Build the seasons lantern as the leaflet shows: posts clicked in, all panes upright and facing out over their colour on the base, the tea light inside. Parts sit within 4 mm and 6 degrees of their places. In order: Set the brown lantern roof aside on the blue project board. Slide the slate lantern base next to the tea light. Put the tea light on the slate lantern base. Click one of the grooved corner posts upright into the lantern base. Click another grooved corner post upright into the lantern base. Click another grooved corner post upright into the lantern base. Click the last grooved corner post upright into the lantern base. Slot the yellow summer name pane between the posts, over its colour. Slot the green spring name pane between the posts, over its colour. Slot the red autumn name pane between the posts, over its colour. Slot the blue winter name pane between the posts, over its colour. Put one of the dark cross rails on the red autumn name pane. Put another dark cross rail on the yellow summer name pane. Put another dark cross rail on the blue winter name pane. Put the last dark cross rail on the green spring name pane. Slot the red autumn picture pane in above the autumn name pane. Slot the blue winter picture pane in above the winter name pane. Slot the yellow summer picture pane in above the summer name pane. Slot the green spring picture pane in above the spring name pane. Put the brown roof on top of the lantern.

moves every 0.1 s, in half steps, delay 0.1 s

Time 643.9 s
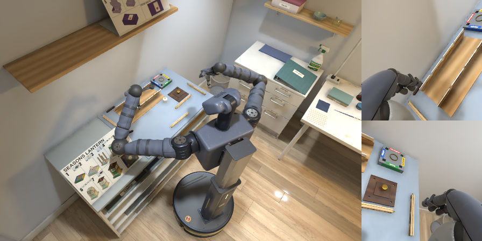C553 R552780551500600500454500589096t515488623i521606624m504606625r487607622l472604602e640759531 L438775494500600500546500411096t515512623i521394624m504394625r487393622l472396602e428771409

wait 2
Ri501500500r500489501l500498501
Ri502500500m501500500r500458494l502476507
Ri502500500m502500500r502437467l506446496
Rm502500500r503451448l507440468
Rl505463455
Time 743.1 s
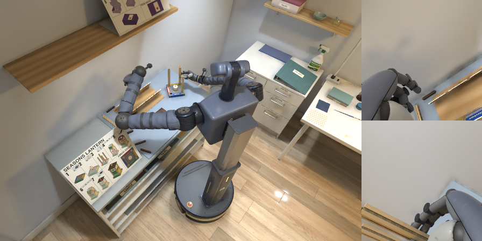C553 R511821610404499474474511596012t517529625i524555625m506557625r490542556l478541551e612778555 L430775526500600500579500439054t515501624i515406625m506457575r490460566l479461560e432750435

R502492500
R502484500t499511497
R500478500
hold
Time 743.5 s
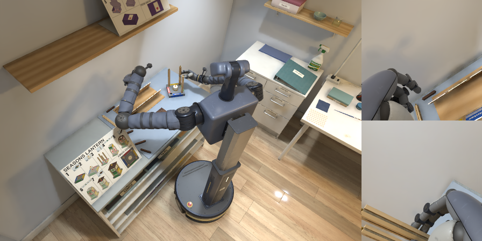C553 R511819610403499474474511596012t515529625i524554625m506557626r490542556l478541551e614777556 L430775527500600500579500439054t515501624i515406625m506457575r490460566l479461560e432750435

hold
hold
R500498500
hold
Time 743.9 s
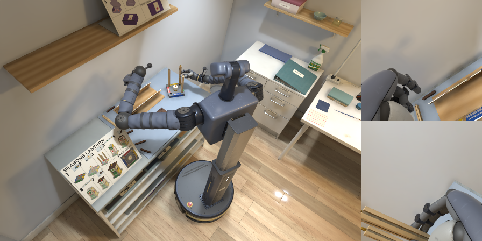C553 R511818610403499474474511596012t515529624i524554625m506557626r490542556l478541551e615776556 L430775527500600500579500439054t515501624i515406625m506457575r490460566l479461560e432750435

hold
R502502500496500499500
R504504501492500499500
R504510501
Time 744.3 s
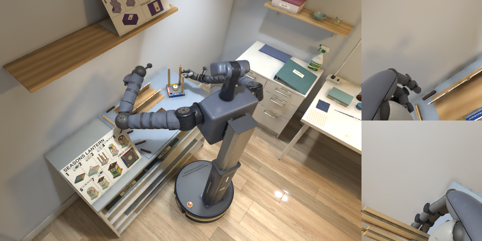C553 R511818610403499474474513596012t515529624i524554625m506557626r490542556l478541551e615776556 L430775527500600500579500439054t515501624i515406625m506457575r490460566l479461560e432750435

R504514501
R502514498
R502512500
R500512500
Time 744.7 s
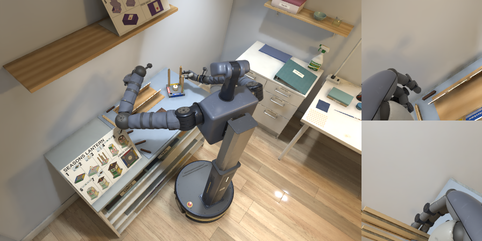C553 R512821611403499474474514595012t515529624i524554625m506557626r490542556l478541551e614777556 L430775527500600500579500439054t515501624i515406625m506457575r490460566l479461560e432750435

R500512498
R500510498498500498500
hold
R502510500
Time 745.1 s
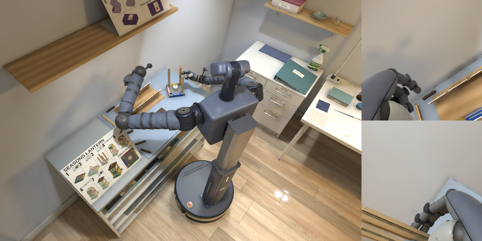C553 R512821610403499474474515595012t516529625i524554625m506557626r490542556l478541551e613777556 L430775526500600500579500439054t515501624i515406625m506457575r490460566l479461560e432750435

hold
hold
R502504498
R500500500
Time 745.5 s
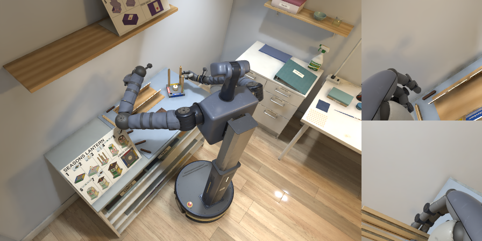C553 R512821610403499474474515595012t516529625i524554625m506557626r490542556l478541551e613777556 L430775526500600500579500439054t515501624i515406625m506457575r490460566l479461560e432750435

R500492500
R498484500
R498478500
R498482500
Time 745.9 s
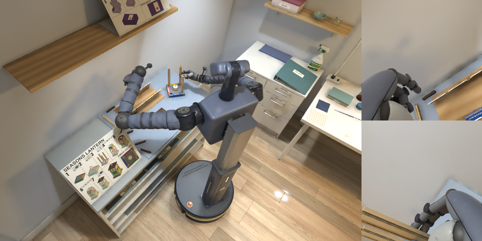C553 R512819611403499474474515595012t515529625i524554625m506557626r490542556l478541551e615776556 L430775527500600500579500439054t515501624i515406625m506457575r490460566l479461560e432750435

hold
hold
R500500500
hold
R500498498
